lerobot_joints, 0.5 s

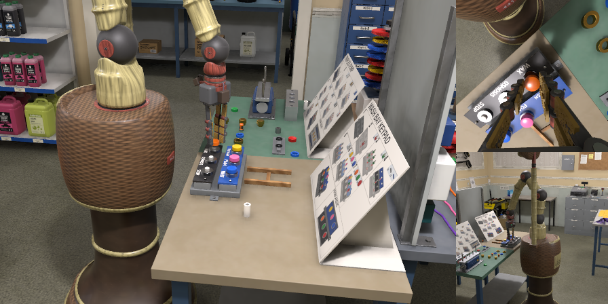R joints 7 -9 44 121 1 24 22, 368 -38 916, 0 0 -100, 49 87 0, 28. Torso joints 243. Base. Camera 736 -1305 1498, -22 87 -43, 97 26 2
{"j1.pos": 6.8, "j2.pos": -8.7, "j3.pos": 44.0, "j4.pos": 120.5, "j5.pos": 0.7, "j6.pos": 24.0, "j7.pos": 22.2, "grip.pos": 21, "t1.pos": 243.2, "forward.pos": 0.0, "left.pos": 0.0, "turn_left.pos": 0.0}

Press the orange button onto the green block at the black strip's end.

{"j1.pos": 6.9, "j2.pos": -8.3, "j3.pos": 44.3, "j4.pos": 120.4, "j5.pos": 0.7, "j6.pos": 23.4, "j7.pos": 22.1, "grip.pos": 1, "t1.pos": 243.2, "forward.pos": 0.0, "left.pos": 0.0, "turn_left.pos": 0.0}
